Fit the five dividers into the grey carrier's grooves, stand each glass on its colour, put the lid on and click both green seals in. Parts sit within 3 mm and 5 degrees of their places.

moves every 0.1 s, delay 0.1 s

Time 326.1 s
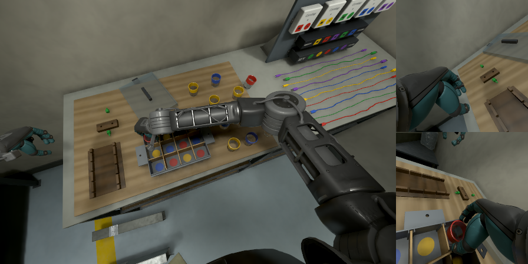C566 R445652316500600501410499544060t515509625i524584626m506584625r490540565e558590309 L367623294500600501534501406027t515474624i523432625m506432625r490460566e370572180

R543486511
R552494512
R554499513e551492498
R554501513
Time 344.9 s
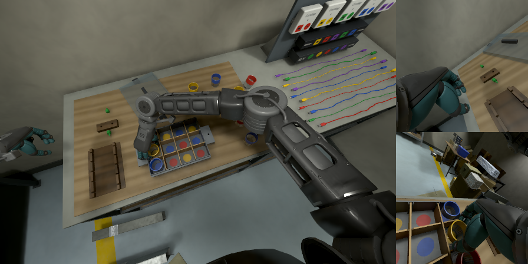C566 R450654300499600500456499410055t515511625i524582626m506581626r490541558e542584307 L367623294500600501534501406027t515474624i523432625m506432625r490460566e370572180

Ri500501500r500499506
R501493500t500498500i500502500m500502500r500500505
R502481501
R507475507500503500500e512485507
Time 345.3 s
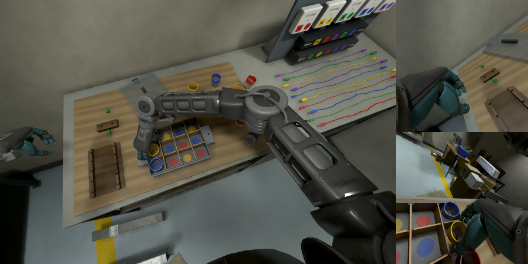C566 R451652300499600500456499410060t515509625i524584626m506584626r490540565e542584307 L367623294500600501534501406027t515474624i523432625m506432625r490460566e370572180

R514481515500510500500e524487509
R523490522499515500500e534490510
R529497526499519500500
R532499530500520500500
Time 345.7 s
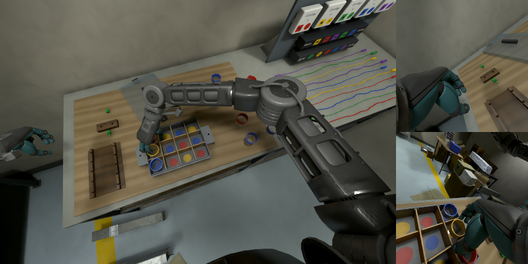C566 R457646307499600499444499417061t515509625i524585626m506585626r490540566e550579310 L367623294500600501534501406027t515474624i523432625m506432625r490460566e370571180

R532500531500521500500
R532500531500521500500e539494503
R532500530500521500500e538492501
R533500531500520500500e537491499
